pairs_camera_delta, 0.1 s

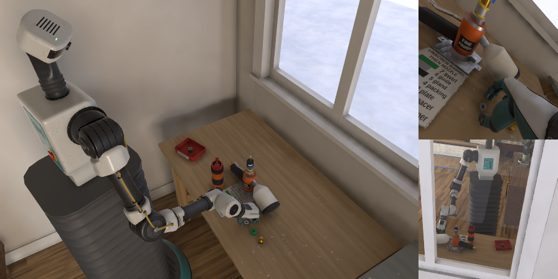R 162 348 1385, 5 75 66, 87 -36 34, 38, tips 15 21 124, 23 73 125, 6 73 125, -10 40 66, -21 39 60. Base. Camera 1213, -5 -75 -66

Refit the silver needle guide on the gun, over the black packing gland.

position x=+0 y=+6 z=+8 grip=+1 thumb thumb_x=+0 thumb_y=+1 thumb_z=+0 middle middle_x=+0 middle_y=+0 middle_z=+0 ring ring_x=+0 ring_y=+0 ring_z=+0 little little_x=+0 little_y=+0 little_z=+0 | base forward=+0 left=+0 turn_left=+0.0
